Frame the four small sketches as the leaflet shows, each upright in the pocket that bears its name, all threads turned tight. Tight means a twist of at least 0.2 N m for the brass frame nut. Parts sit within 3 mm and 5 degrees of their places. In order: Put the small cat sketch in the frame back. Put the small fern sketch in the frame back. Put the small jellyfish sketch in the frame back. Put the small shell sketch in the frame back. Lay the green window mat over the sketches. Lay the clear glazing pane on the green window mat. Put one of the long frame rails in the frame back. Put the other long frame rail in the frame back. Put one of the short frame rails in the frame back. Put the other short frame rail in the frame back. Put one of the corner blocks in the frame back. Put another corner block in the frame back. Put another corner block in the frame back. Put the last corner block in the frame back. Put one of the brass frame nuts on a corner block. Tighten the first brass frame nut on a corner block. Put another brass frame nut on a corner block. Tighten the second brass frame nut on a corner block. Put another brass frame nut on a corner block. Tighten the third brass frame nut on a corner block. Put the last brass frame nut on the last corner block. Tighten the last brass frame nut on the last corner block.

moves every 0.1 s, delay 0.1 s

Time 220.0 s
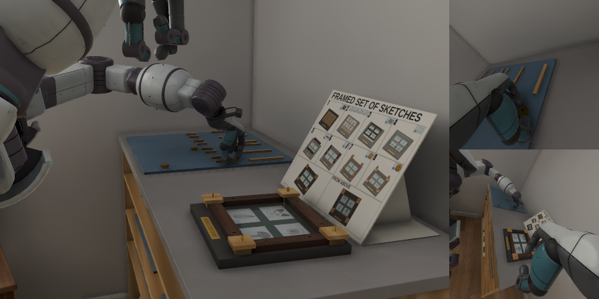C514 R476512419500600500537500593016t524532633i526584635m508555593e433545334 L506605630501600500454501411013t524465633i526419635m508446593e391539660

Lt500493500i501505500
Lt500506499i500500499
Lt500504498i500502498m500500498
Lt501500497i501505497m500501496
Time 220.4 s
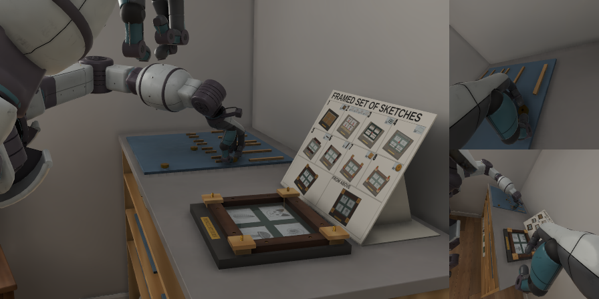C514 R476512419500600500537500593016t524532633i526584635m508555593e433545334 L506605630501600500454501411012t524466633i526422635m509446593e391539660

Lt501495498i501507498
L500501500m500500496
Lt500495499i501506498m500500496
Lt500495499i501507498m500500496
